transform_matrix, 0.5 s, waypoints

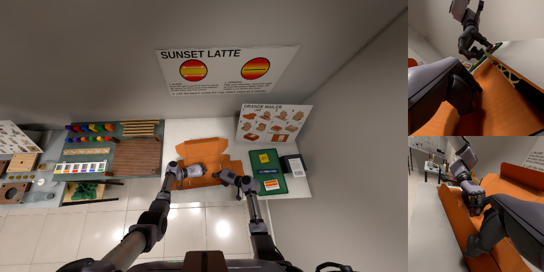R 280 -90 55, -6 39 -92, 64 72 26, 31, tips 18 14 109, 24 77 110, 5 44 74, -11 40 66, -27 37 60. L 331 -5 13, 16 -51 -84, -7 85 -53, 0, tips 21 -44 80, 20 -46 124, 5 -44 74, -11 -40 66, -27 -37 60. Base. Camera 216 -1 976, 36 -1 -93, -2 -100 0
right matrix: -0.769 0.636 -0.061 0.280 0.569 0.725 0.389 -0.090 0.292 0.265 -0.919 0.055; gripper: 0.031; thumb: 0.018 0.014 0.109; index: 0.024 0.077 0.110; middle: 0.005 0.044 0.074; ring: -0.011 0.040 0.066; little: -0.027 0.037 0.060
left matrix: -0.984 -0.074 0.164 0.331 -0.149 0.847 -0.511 -0.005 -0.101 -0.527 -0.844 0.013; gripper: 0.000; thumb: 0.021 -0.044 0.080; index: 0.020 -0.046 0.124; middle: 0.005 -0.044 0.074; ring: -0.011 -0.040 0.066; little: -0.027 -0.037 0.060
base: 0.000 0.000 0.000

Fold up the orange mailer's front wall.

right matrix: -0.775 0.629 -0.065 0.312 0.562 0.732 0.386 -0.087 0.290 0.262 -0.920 0.040; gripper: 0.029; thumb: 0.014 0.017 0.107; index: 0.024 0.078 0.110; middle: 0.005 0.043 0.074; little: -0.027 0.038 0.060
left matrix: -0.985 -0.078 0.156 0.324 -0.145 0.862 -0.486 -0.001 -0.096 -0.501 -0.860 -0.001; index: 0.019 -0.031 0.116; middle: 0.005 -0.043 0.075; ring: -0.011 -0.040 0.067; little: -0.027 -0.037 0.061
